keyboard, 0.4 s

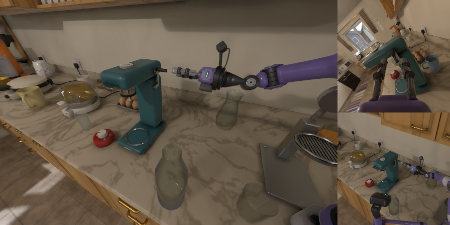R 33 125 408, -89 0 45, 39 50 77, 34. Camera 423, 0 58 82, 100 0 0

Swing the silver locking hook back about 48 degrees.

> a10 w6
